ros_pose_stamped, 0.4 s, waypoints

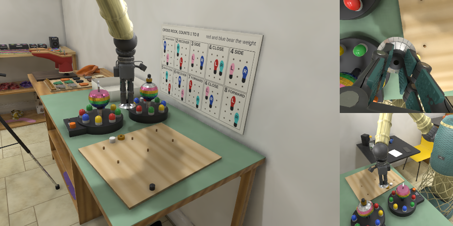R 729 -117 979, 1 0 -100, -51 -86 -1, 21. Camera 214 -872 1305, 66 64 -39, 71 -70 5
pose: {position: {x: 0.7286, y: -0.1170, z: 0.9785}, orientation: {x: -0.965, y: 0.264, z: -0.003, w: 0.002}}
gripper: {position: 0.0208}

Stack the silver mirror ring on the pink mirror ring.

pose: {position: {x: 0.7158, y: 0.0079, z: 1.0863}, orientation: {x: -0.964, y: 0.264, z: -0.001, w: 0.003}}
gripper: {position: 0.0009}
